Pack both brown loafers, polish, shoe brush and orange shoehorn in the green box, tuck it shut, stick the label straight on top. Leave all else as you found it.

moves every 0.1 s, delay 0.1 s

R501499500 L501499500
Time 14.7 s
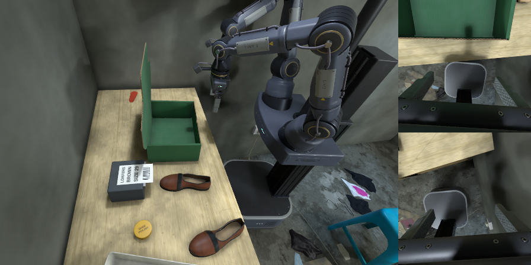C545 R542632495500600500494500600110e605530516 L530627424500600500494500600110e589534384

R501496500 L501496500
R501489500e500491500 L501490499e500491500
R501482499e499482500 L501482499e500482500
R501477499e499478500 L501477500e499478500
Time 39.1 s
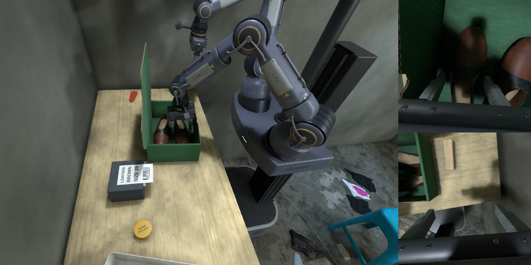C545 R500614478491600498492501600110e571519494 L498659415508600501403508477069e546543397

R467512509500518500500 L503455496500516501500
R467512508499518500500 L505458492500517501500
R466512508499518500500 L509464485499518501500
R466512507500518500500 L513471478499518501500
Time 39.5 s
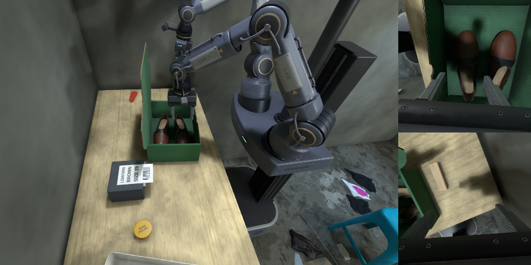C545 R485620483492600499519502598110e554522490 L499640413506600499400506500069e555533390

R466510505500518500500 L517477471500517501500
R466508504499518500500 L519482466500517502500
R466507502499518500500 L521485462499518502500
R466506500499518500500 L522486461499518501500
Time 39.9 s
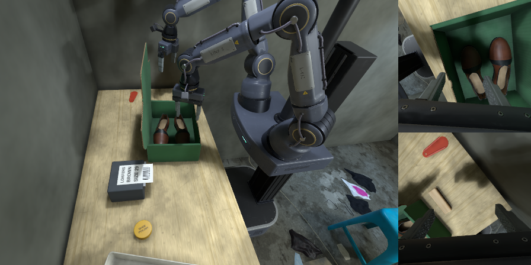C545 R469624485493600500545503589110e540527487 L506631400503600497404504527069e564524377

R465504497500518500500 L523487459499517501500
R465502495500518499500 L524488459499517501500
R466502492499517499500 L523488460499517501500
R467505492499518500460 L523488459499518501500
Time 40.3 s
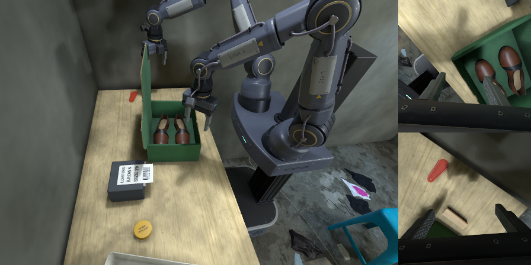C545 R453626485495600501568502573110e526536481 L515626382500600496414502551069e576519363

R471509493500518500460 L523488460500518501500
R473513493500518500460 L524488459500518501500
R477517494499518500500 L523488460499517502500
R480522495499518500465 L523488461499517502500
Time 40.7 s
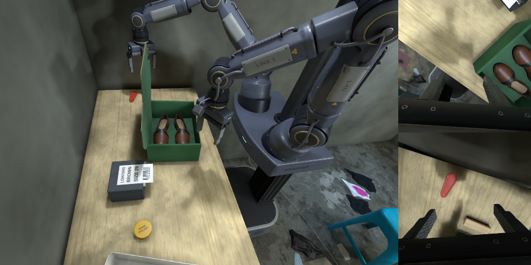C545 R440631482497600502585502552090e515546476 L524621364497600496431500573069e591517350

R483527496499518500500 L524488461499517501500
R485530496499517500500 L523488460499518501500
R486533496499517499500 L523488460499518501500
R487535497499518499500 L524488460499518501500
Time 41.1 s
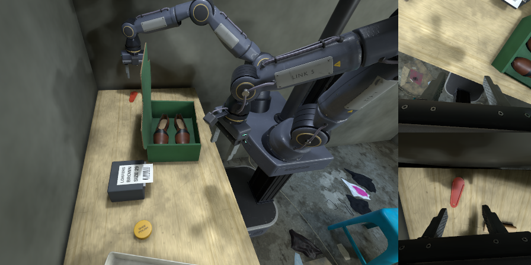C545 R433644480498600501596501528063e506559474 L533616346493600497453499588069e608519341

R488536498500518500500 L523488460499518501500
R488533497500517500500 L522488463499517501500
R493520498499511500500 L514493477499510501500
L505497492
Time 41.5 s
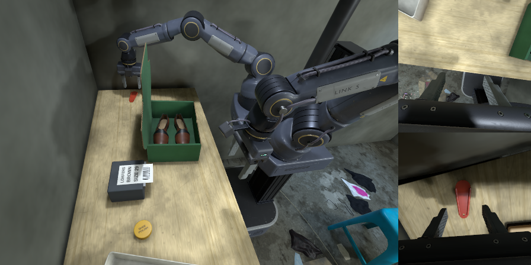C545 R427658479500600500600500502063e500572472 L542611330490600498476499597069e620521339

R500499500500500501500
R501499500
hold
hold
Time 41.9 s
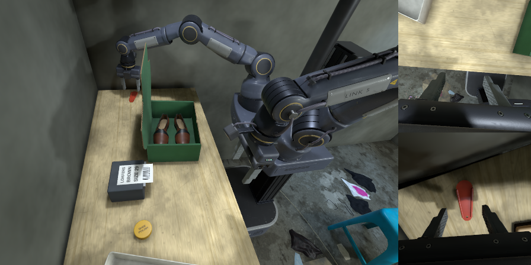C545 R427659479500600500600500501063e500572472 L542611329490599498477500597069e620521339

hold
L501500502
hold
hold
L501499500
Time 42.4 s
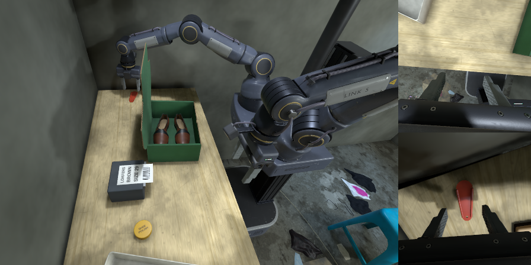C545 R427659479499600500600501501063e500572472 L542611330490599498477500597069e620521339

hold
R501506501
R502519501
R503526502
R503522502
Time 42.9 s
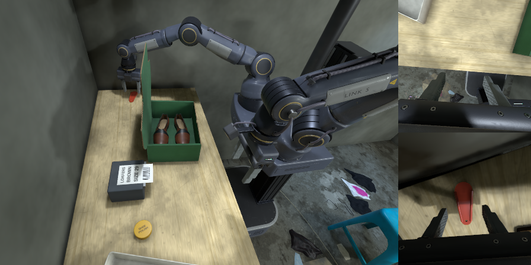C545 R427666479500600500600500501063e499575472 L542611330490599498477500597069e620521339

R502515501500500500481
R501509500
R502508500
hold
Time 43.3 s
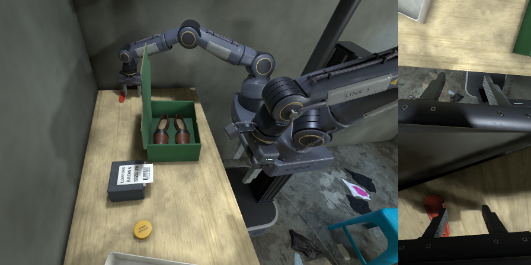C545 R427669480498600500600502501062e499577472 L542611330490599498477500597069e619521339

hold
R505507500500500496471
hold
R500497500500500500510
